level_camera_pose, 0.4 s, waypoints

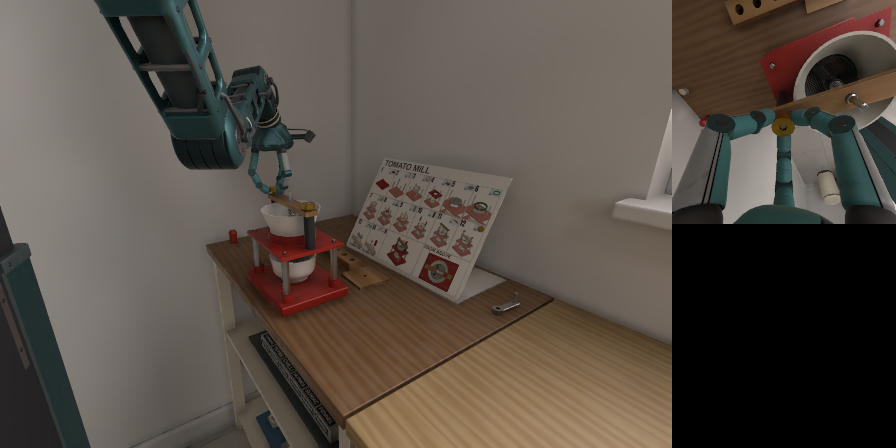R -152 186 836, 0 100 0, -29 0 -96, 23, tips 0 -21 151, 16 9 150, -17 10 151. Base. Camera 420, 0 32 95, 100 1 0
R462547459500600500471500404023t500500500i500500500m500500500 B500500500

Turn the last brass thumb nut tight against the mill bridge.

R462547459500600500434500425016t500532479i464478468m539478466
